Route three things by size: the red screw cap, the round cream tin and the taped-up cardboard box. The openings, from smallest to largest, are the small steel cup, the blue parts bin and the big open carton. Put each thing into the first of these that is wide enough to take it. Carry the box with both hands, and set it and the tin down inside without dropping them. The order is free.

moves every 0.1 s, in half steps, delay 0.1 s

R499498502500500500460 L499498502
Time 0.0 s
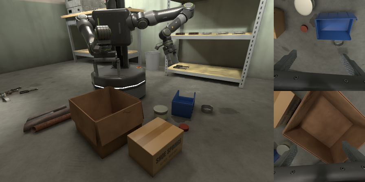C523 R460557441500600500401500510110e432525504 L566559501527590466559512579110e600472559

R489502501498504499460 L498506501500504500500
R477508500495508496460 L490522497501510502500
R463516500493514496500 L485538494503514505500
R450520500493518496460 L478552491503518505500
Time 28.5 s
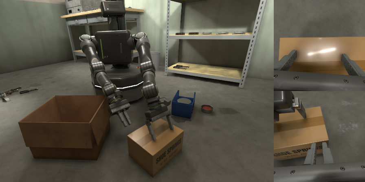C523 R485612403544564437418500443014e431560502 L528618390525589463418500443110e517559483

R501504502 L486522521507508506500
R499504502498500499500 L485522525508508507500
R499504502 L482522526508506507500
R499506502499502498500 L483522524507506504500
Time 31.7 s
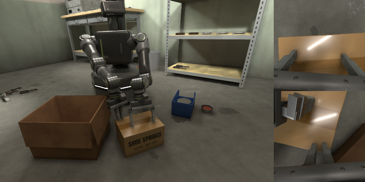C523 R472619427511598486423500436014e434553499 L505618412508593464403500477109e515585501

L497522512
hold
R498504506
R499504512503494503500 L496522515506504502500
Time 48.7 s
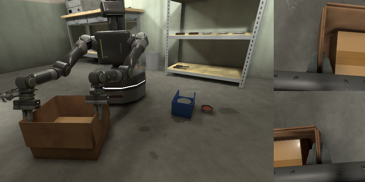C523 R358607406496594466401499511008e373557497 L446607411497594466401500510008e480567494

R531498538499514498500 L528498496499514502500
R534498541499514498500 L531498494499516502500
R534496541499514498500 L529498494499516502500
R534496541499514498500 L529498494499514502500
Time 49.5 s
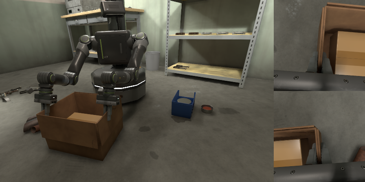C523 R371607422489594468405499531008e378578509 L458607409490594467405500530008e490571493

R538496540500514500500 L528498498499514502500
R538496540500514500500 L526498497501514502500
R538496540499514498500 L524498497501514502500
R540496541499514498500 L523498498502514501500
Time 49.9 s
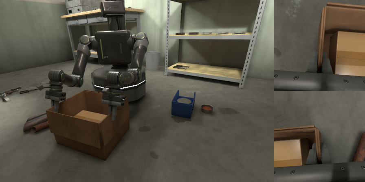C523 R379607431485594469409499541008e385586515 L464607408486594469409500541008e496572492

R540496541499514498500 L525498499500514500500
R540496541499514498500 L523498500502514501500
R541496539499514498500 L523498500502514501500
R534496533501512498500 L518498501502512501500
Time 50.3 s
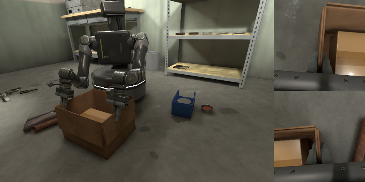C523 R388607441481594471415499553008e394591520 L469607407482594471415500553008e500572491

R524496524501508498500 L514498502502508501500
R513498514
hold
hold
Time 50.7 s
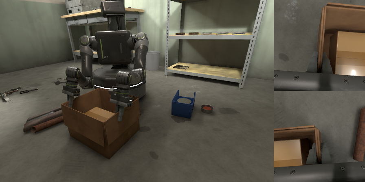C523 R393607447479594473419499558008e401593523 L472607407480594472419500558008e503572491

R502496501499500498540 L501498502502500501540
R502496501499500498540 L501498502502500501540
R502496501500500500540 L499498502502500501540
R502496501500500500540 L499498502502500501540
R500498500499500498540 L499498502502500501540
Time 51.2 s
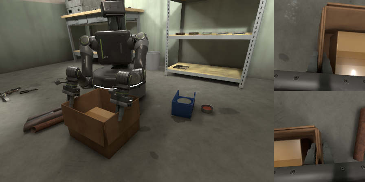C523 R394606447479594473419499558022e401593523 L472607407480594472419500558009e503572491

R499500502499500498527 L500498500500500500540
R499500502
hold
hold
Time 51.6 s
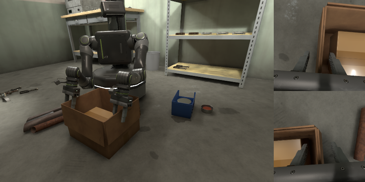C523 R394606447480594472419500558056e401593523 L473607407480594472419500558048e503572491

hold
R500496500 L501496502
R499484502496498501500 L503484505
R501468502491498502500 L507466510
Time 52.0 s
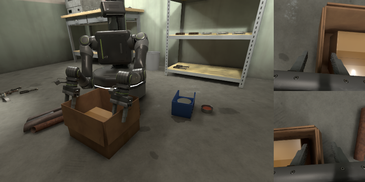C523 R394606447480594472419500558056e401593523 L473606407480594472419500558056e503572491

R505446506485498502500 L510440515
R505426506479496500534 L515422521498500501534
R504416501473492499500 L518410524496498501500
R502414494471490498500 L517408526494498498500
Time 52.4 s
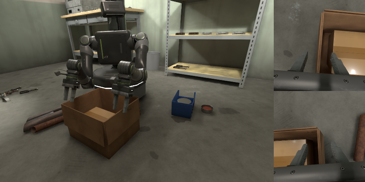C523 R394593447481589459417508555056e402593523 L475592411480593471419501558056e505572490

R502420492473488494500 L514410525492498498500
R501432496476486491500 L512418524492498498500
R501450502480488490500 L508438517494498500500
R502466509486492492500 L503460511496500501500
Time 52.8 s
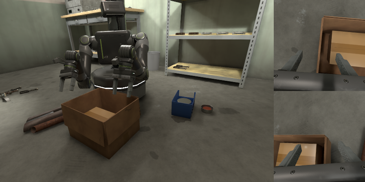C523 R395577446490580441413522544090e397592521 L478574416482592465418505557088e507570489

R502484509493496496500 L503480505498500499500
hold
hold
hold
hold
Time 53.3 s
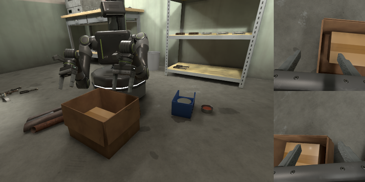C523 R395574448494577437413526541090e393592522 L479570417482591464418506556090e508569488

hold
hold
R498500499
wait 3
L499498502
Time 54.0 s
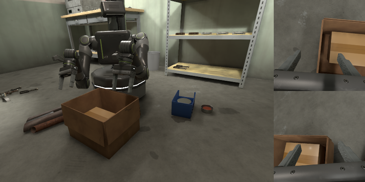C523 R395574447494577437413526541090e393592522 L479570417482591464418506556090e508569488

hold
hold
hold
hold
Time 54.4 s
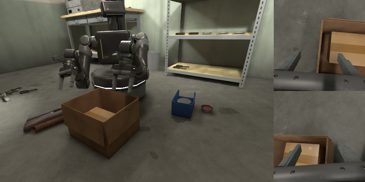C523 R395574447494577437413526541090e393592522 L479570417482591464418506556090e508569488

hold
hold
hold
hold
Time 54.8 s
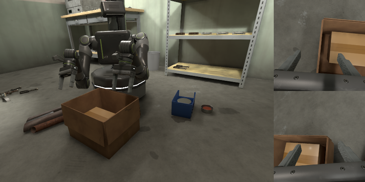C523 R395574447494577437413526541090e393592522 L479570417482591464418506556090e508569488

done
